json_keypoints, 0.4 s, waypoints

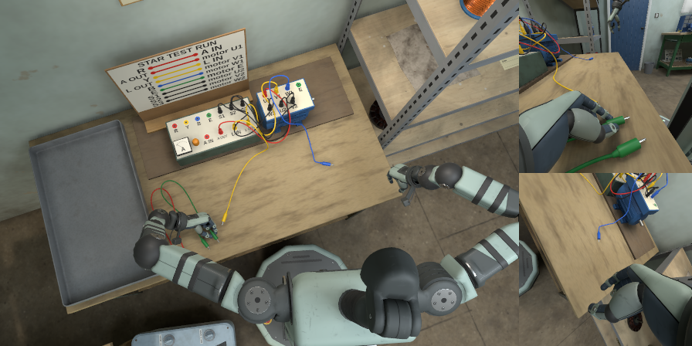R 382 -255 971, -28 -16 -95, 80 50 -33, 17, tips 13 18 105, 13 60 106, 5 36 62, -8 34 55. L 279 361 831, -55 -44 -71, -61 79 -1, 0, tips 14 -30 104, 13 -49 106, 5 -37 57, -8 -34 51. Base. Camera 135 201 2268, 24 -1 -97, -6 -100 0
{"right": {"points": [416.3, -236.1, 1084.6, 367.2, -264.6, 977.3, 397.2, -246.1, 965.1], "thumb": [12.7, 18.4, 104.6], "index": [12.8, 60.1, 105.6], "middle": [4.6, 36.4, 62.4], "ring": [-8.4, 33.7, 55.4]}, "left": {"points": [345.2, 413.5, 916.1, 272.7, 369.1, 830.8, 285.1, 353.2, 830.9], "thumb": [13.6, -30.3, 104.2], "index": [13.4, -49.4, 105.8], "middle": [5.4, -36.9, 56.6], "ring": [-7.9, -33.7, 50.5]}, "base": [0.0, 0.0, 0.000]}

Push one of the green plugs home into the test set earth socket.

{"right": {"points": [416.4, -235.3, 1084.5, 367.5, -264.4, 977.2, 397.4, -245.9, 965.0], "thumb": [12.6, 18.6, 104.6], "index": [12.7, 59.9, 105.6], "middle": [5.5, 36.7, 61.8], "ring": [-8.4, 33.4, 55.9]}, "left": {"points": [348.4, 414.1, 932.2, 276.0, 369.9, 846.8, 288.3, 354.1, 846.9], "thumb": [14.9, -49.9, 95.7], "index": [16.8, -27.7, 96.0], "middle": [5.5, -37.9, 52.7], "ring": [-7.9, -34.7, 47.2]}, "base": [0.0, 0.1, 0.000]}
